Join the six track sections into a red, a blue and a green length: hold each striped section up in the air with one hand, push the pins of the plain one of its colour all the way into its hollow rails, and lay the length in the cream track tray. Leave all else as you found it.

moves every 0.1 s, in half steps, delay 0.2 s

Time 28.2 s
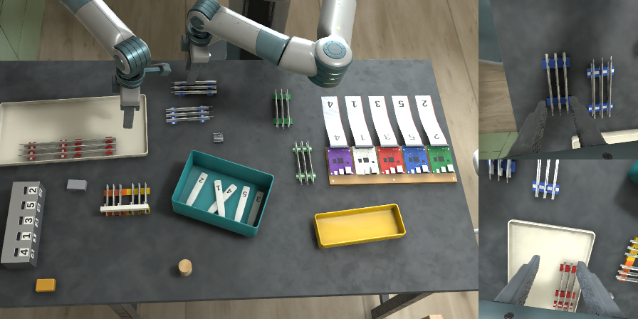C564 R441810433483598498511500401064e402735502 L482821473483599499509500400055e573759445

hold
hold
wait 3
L504520502501498502496
L505540504501498502490
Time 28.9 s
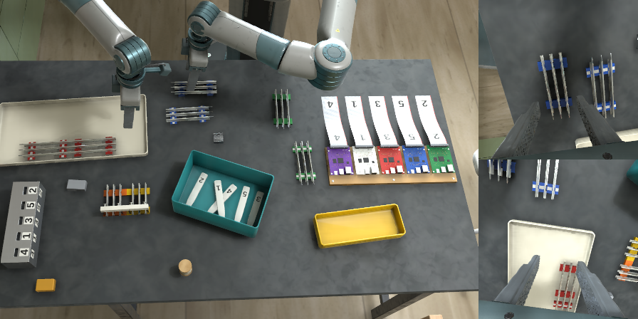C564 R441810433483598498511500401064e403734502 L482822473483599499506500400063e573760445

L506554503
L504552502500500500496
L504540502
L502528503
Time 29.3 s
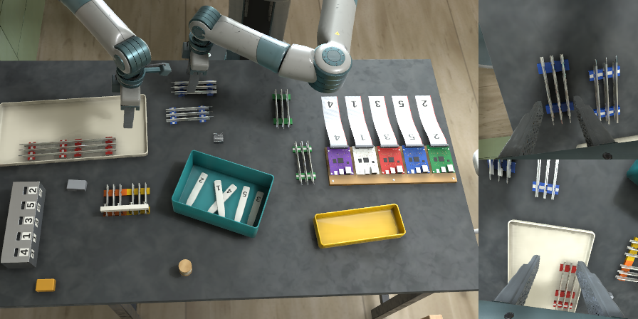C564 R441810433483598498511500401064e403734502 L483828473482598499507500400053e574763445

L501514502
hold
hold
hold
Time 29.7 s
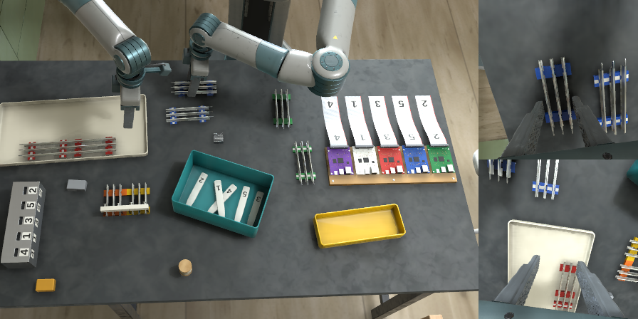C564 R441810433483598498511500401064e403734502 L483834473483598499507500400049e574767445

L501498502500500500460
L502498503500500500460
L504498502500500500462
hold
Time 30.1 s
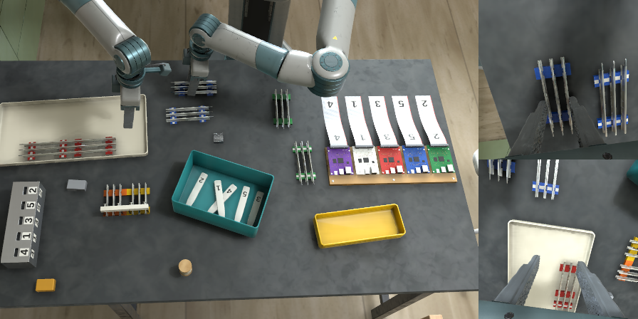C564 R441810433483598498511500401064e403734502 L483834473483598499507500400038e574767445

R504498502 L503496501
R517498509 L501482502
R532498516 L501462502500498500500
R557498527 L503428505498486501500
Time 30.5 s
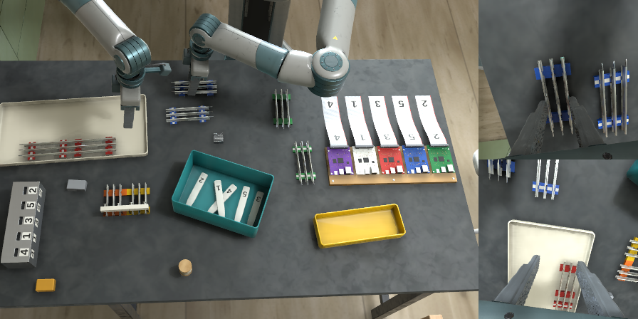C564 R442810433483598498511500401064e403734502 L483833473483598499507500400038e574767445

R580498535 L506402515500472500500
R598500543 L513392543500448500500
R610502548 L518398572500428500500
R612512551e545490465 L523428597500414500500
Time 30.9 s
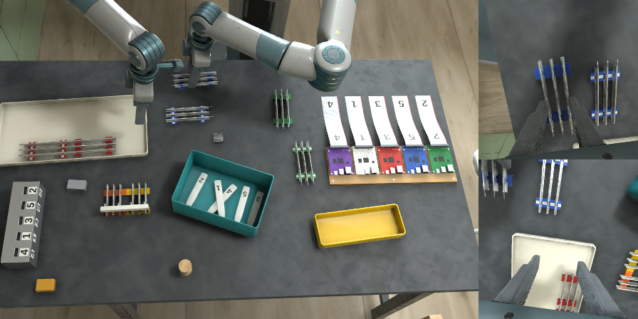C564 R453810438482598498511500401064e406733499 L483820475483598496521500402038e573757445

R609522551e549494461 L525458605500412500500
R594538543e544506461 L524482595502424499500
R577550534e538520462 L520492571502442499500
R550554522e525526472 L512498541502466499500
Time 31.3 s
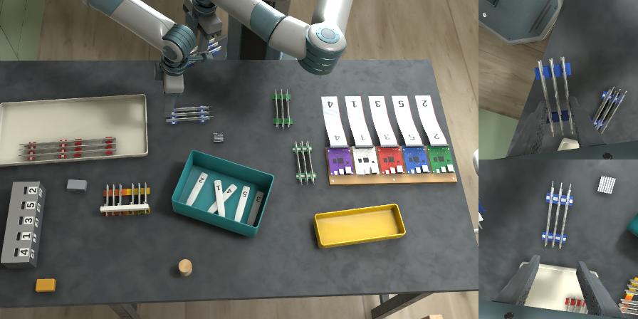C564 R471814446482598498511500401064e413731493 L487810491486598488564500423038e564746449

R528548512 L507498521
R513532506499500498500
hold
hold
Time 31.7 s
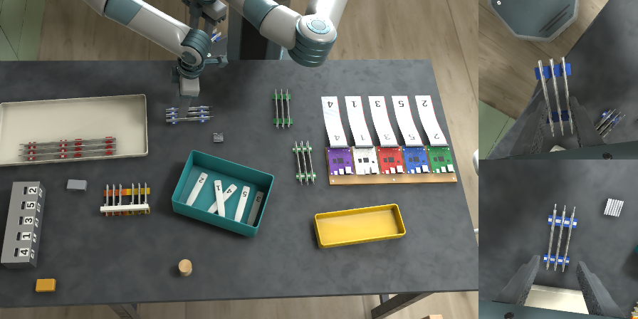C564 R477822448482598498511500401064e417735489 L488810497489598487575500434038e560744451

R501498502
hold
hold
hold
R504518502500500500496
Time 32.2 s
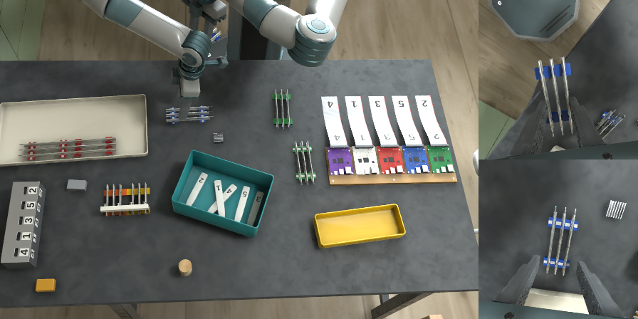C564 R477823448483599498511500401064e416736490 L488810497489598487575500434038e560744451

R506538503500500500490
R506552503
R504550502500500500496
R501540502
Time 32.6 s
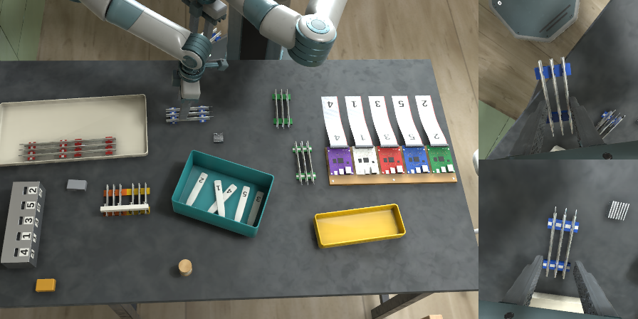C564 R478828449483599498511500401054e417739488 L488810497489598487575500434038e560744451

R501526502
R503514501
hold
hold
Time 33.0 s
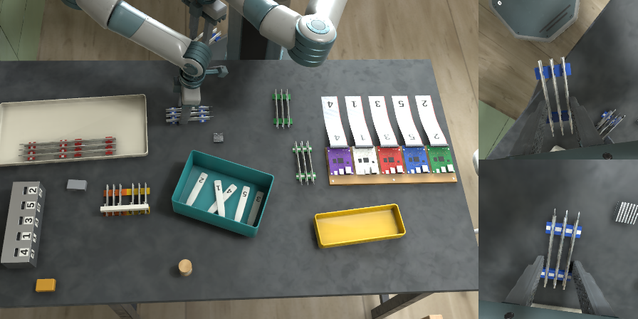C564 R477833449483599498511500401050e417742487 L488810497489598487575500434038e560744451

hold
R501498502500500500460
R501498502500500500460
R501498502500500500460
R501498502500500500490
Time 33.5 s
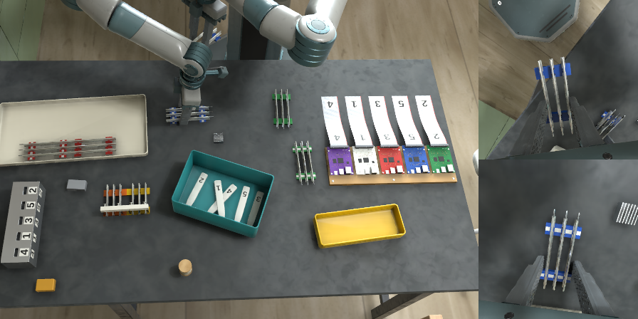C564 R477834449483599498511500401039e417742487 L488810497489598487575500434038e560744451

R501496502501500502490 L502498499
R504484502501500502490 L501498493
R503464501500502500500 L498498485
R500434500500514500500e501460511 L499498478
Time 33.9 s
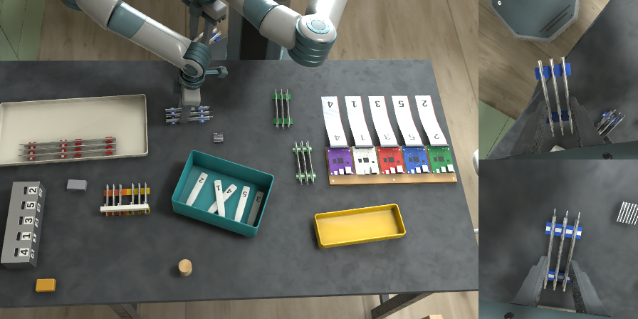C564 R477833449483598498511500401038e417742487 L488810496489598487575500434038e560744450

R493410495500528500500 L499498473
R478398482500552500500 L496498461
R460400465500574500500 L495498450
R439422445500592500500 L491498440
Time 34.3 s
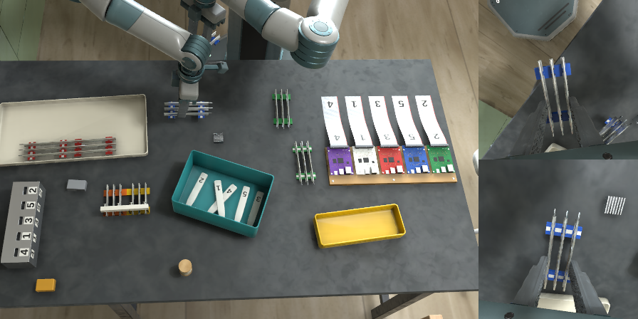C564 R477823448483599500501500400038e417737489 L488810492489599487575500434038e562744450

R422448432501602502500 L491498436
R413472420499608503500e502500496 L488498431e528506493
R409488416499610503500e508508491 L487496429
R409494416499610503500 L487496425
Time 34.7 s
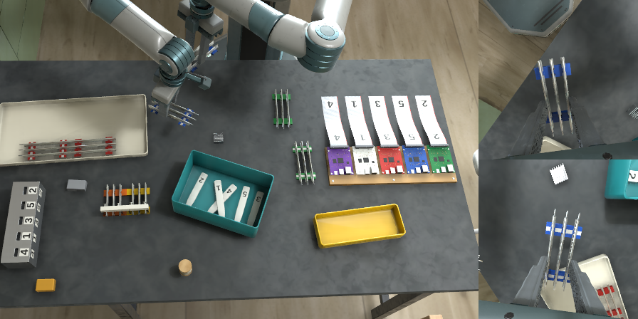C564 R466811439486599509450501413038e416732491 L486810482489599487575500434038e566746448

R408498415498610501500 L487496425
R409498414498610504500 L484498428
R417498423498610504500 L481498435
R464498472498610504500 L479498438
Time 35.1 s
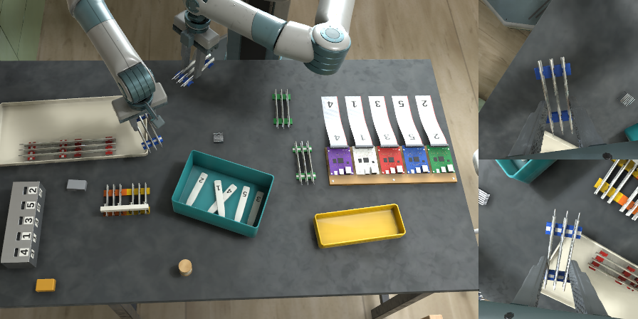C564 R449810422495598517405501468038e418735489 L483810468489599488575500434038e569747447

R515498526498610504500 L478496441
R556498567499606503500e456470544 L479496455
R572494581500598500500 L482496469
R566496571501578497500 L484498477
